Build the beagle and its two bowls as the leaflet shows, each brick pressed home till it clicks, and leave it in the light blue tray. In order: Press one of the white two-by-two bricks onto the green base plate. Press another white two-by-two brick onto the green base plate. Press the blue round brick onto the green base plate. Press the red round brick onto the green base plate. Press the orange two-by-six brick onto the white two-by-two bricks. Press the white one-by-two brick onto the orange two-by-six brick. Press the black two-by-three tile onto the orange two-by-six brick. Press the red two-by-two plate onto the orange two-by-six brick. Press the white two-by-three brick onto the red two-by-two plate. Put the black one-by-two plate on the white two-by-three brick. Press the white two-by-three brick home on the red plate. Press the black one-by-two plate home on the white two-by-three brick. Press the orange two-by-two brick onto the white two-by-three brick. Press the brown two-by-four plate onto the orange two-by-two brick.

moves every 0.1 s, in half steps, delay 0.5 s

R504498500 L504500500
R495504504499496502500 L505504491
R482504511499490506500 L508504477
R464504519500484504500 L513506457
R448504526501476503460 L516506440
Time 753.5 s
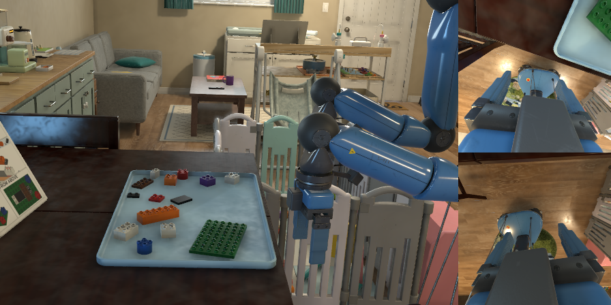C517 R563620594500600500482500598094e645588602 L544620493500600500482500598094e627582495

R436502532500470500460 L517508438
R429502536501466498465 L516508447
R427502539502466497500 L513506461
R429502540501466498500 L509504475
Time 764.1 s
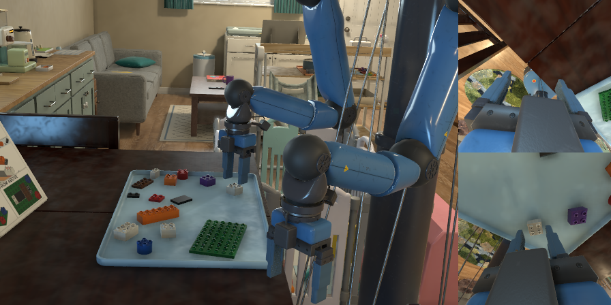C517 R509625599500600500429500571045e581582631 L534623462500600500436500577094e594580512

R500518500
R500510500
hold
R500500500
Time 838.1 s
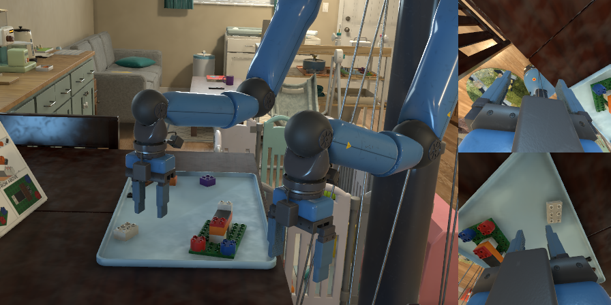C517 R456621530501600500409501541045e516563584 L534613462500600500436500577094e594571512

R500502500
hold
hold
R500500500
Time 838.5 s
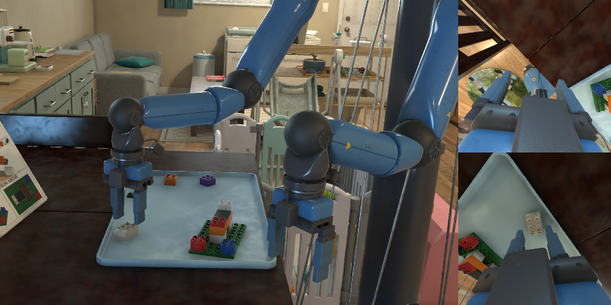C517 R450626530500600500410501544045e511560583 L534613462500600500436500577094e594571512

hold
hold
R502510501500500500497
R501520503
R499522502
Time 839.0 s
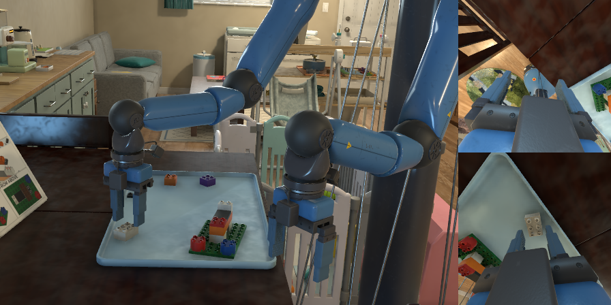C517 R450626530500600500410500544045e511560583 L534613462500600500436500577094e594571512

R500520500
R500514500
R500508500
hold
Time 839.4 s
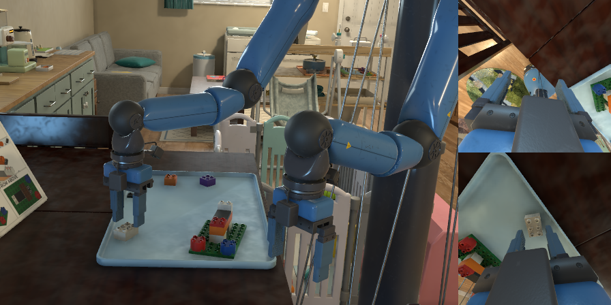C517 R451628531500600500410500544045e511560582 L534613462500600500436500577094e594571512

hold
R500498500500500500477
hold
hold
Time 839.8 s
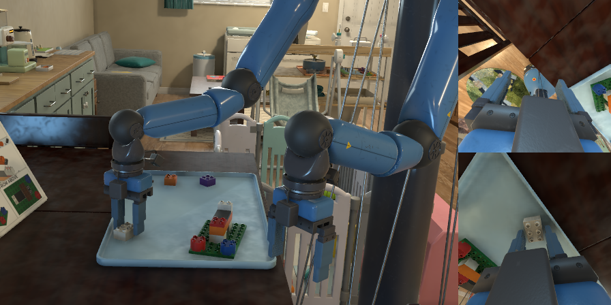C517 R450632531500600500410500544042e510559582 L534613462500600500436500577094e594571512

hold
hold
hold
hold
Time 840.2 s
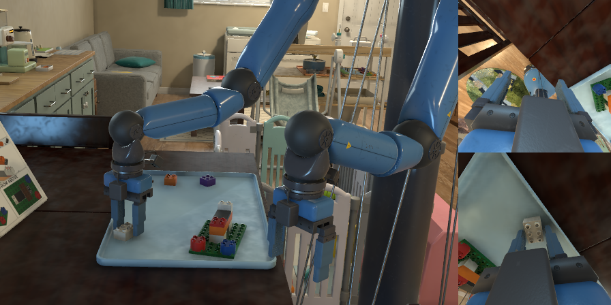C517 R450632531500600500410500544031e510559582 L534613462500600500436500577094e594571512

hold
R512488500
R525474496500496500500
R552468493500492500500
R578468492500488500500
R594466489501486498500
R599464487501484498500
